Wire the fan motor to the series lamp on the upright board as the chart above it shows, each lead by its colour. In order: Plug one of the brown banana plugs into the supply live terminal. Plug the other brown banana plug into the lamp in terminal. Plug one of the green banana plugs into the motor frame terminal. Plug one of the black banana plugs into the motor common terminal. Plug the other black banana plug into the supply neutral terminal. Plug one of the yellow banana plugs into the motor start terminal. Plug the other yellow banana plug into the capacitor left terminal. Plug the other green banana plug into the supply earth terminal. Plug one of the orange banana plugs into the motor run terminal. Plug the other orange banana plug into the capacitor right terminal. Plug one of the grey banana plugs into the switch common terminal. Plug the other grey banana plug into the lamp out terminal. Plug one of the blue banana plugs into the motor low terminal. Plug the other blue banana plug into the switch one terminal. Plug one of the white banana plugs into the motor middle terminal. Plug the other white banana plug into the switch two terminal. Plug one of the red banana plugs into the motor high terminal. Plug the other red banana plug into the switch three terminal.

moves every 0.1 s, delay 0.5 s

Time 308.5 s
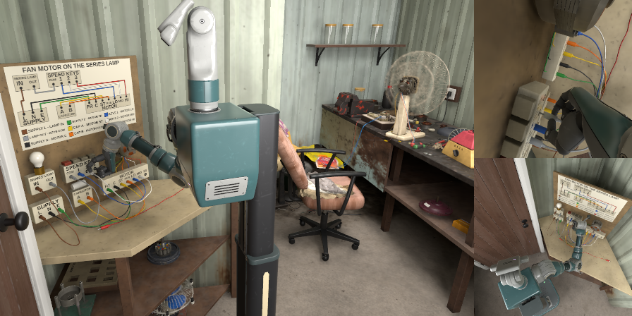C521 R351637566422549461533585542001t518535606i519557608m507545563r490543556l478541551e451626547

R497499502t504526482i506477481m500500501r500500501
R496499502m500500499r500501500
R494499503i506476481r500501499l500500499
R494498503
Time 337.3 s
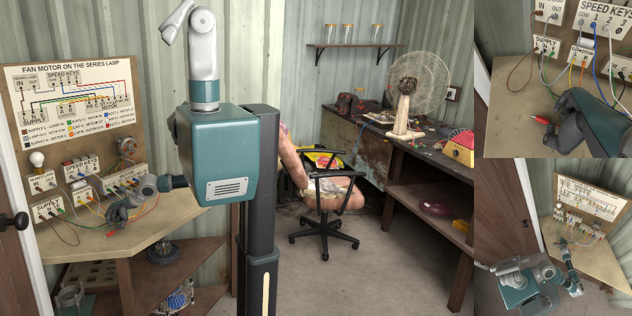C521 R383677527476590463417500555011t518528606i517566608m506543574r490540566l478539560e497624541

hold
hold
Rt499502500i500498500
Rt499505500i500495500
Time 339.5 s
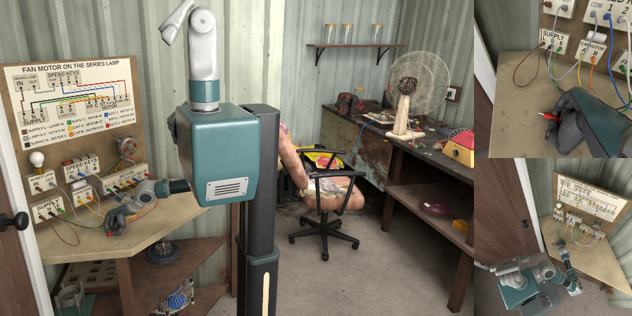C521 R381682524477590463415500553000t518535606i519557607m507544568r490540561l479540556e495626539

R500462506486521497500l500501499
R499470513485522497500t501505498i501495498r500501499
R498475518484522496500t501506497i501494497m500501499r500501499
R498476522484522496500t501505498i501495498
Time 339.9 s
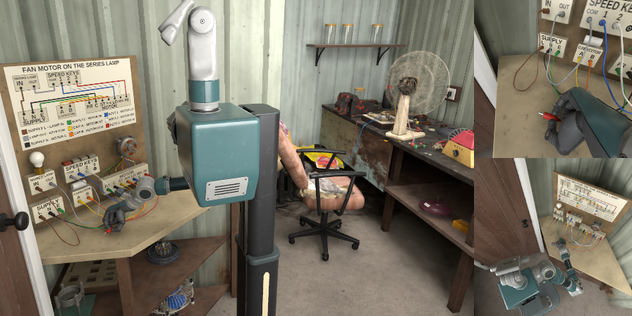C521 R381676524476589462416501555001t518535606i519557608m507544565r490541558l478541553e496626540

R498477525484522497500t501504498i500496498r500501499
R497477526485522497500t501503499i500497498
R497478527485522496500m500499501r500501500
R497478528485522496500i500496498e478503508
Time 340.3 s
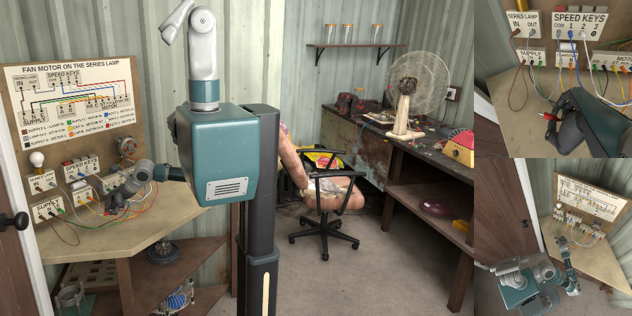C521 R381660527468582453436518575001t517534606i519557608m507545564r490542557l478542551e495628536

R496479529484522496500e476502509
R495480528484522497500e473501509
R493483527485522497500
R491486527485522496500t500504498i501496498
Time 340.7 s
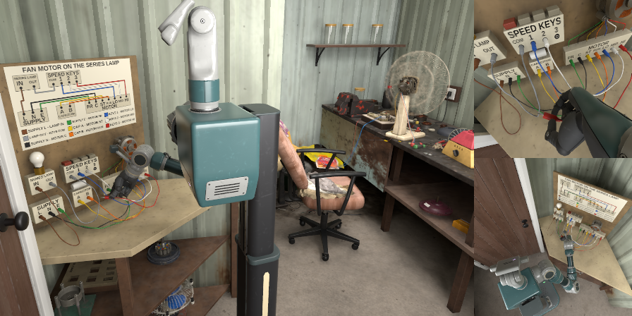C521 R379649537455572447465540584002t518534606i519557608m507545563r490543556l478542551e490632535

R487490526485522496500t500503498
R482496524485522496500
R476503522486520497500t501505498i501495497
R472507521489517497500t501504499i501496498m500501499
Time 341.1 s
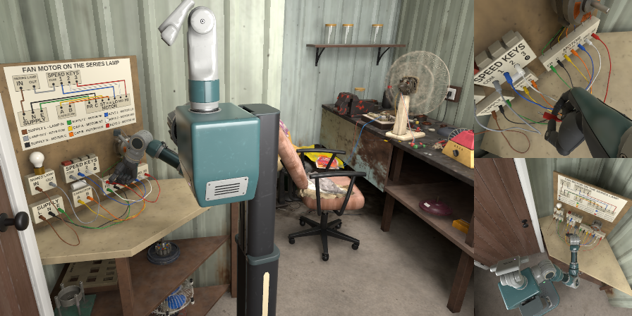C521 R377640550441562448495561579001t518534606i518557608m507544564r490543556l478542551e479633538

R474506518493512498500t501505498i501495497
R480503514496506499500i501494497
R490500507499503500500i500495498
R498499502t500503498i500497498
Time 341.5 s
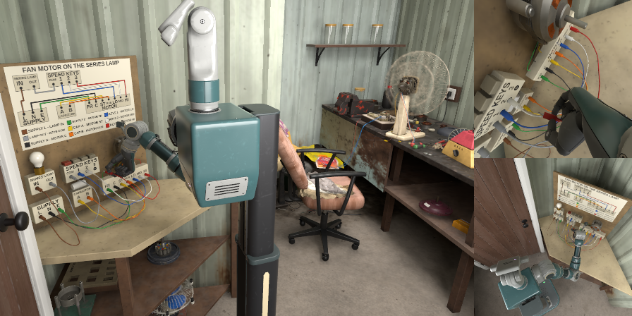C521 R370635562428555457523577559001t518534606i519557608m507544564r490543556l478542551e465633540

hold
Rm500499501
hold
hold
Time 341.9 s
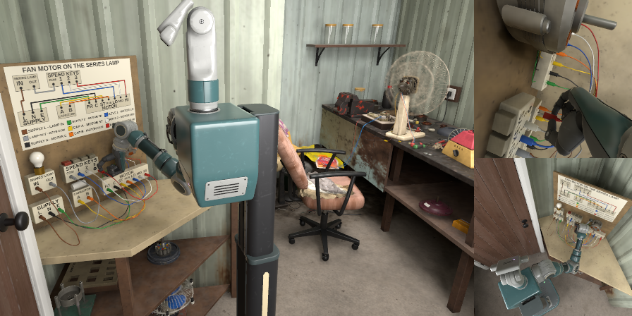C521 R359638570423552463535583544002t518534606i519556607m507545563r490543556l478542551e453631542

hold
hold
hold
R502500499
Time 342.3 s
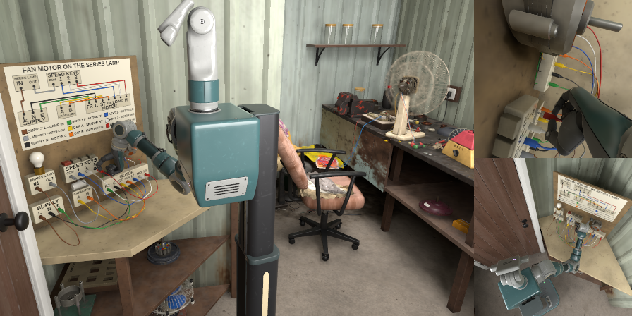C521 R358638571422552465536583543002t518535606i519557607m507545563r490543556l478542551e452631542

R500499500
R497498501499499499500
R496497502
R496498503
R497499502
R498499501
hold
R500499500
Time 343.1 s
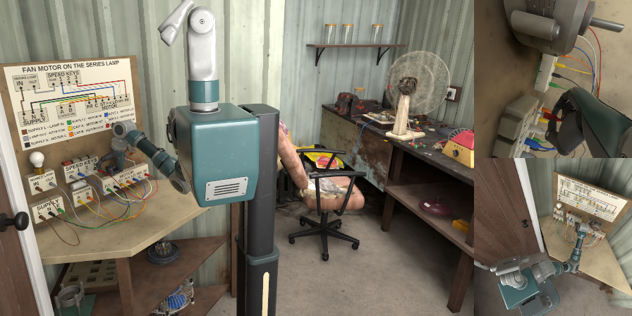C521 R358638572423552464536583543001t517535606i519557607m507544564r490543556l478542551e451630543

hold
hold
hold
R500499500t501506498i501493497m500500501r499499501l501499501
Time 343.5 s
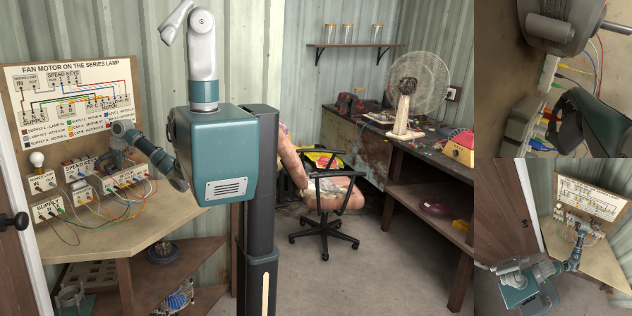C521 R356637573423552463536583543001t517535606i519557607m507544564r490543556l478542551e450629544

R498499501t502510495i502489494
R497499502t502512494i502487493l501500500
R495498502t503515492i503486491m500501499r500501499
R494498503t503517490i503483489l500501499
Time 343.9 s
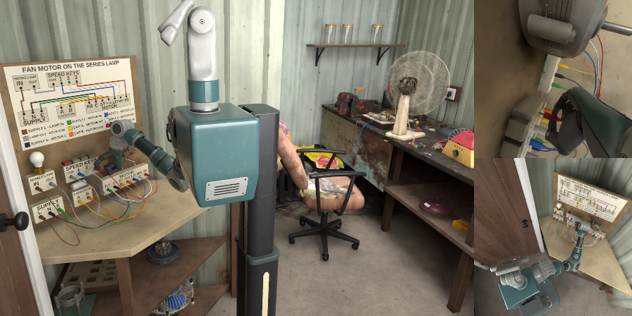C521 R356637573423552463536583543001t517535605i519557607m507544564r490543556l478542551e449629544

R493497503t505519489i502480485
R494497502t505521487i504478484e496494505
R493496502t506523485i505477482e495494505
R491496503e494494505
